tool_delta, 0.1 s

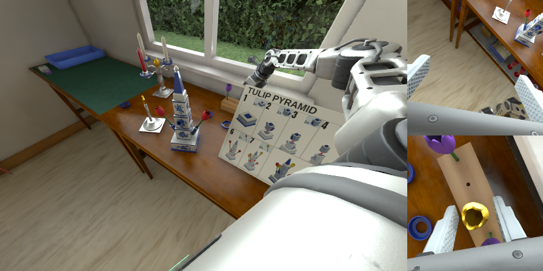R 210 390 640, -29 91 31, 73 0 68, 45. L -431 23 -99, 0 68 73, 99 -7 7, 110. Base. Head -33 48. Camera 513, 0 74 67, 100 0 0

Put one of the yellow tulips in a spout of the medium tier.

R499500504500500500500 L500500500 B500500500
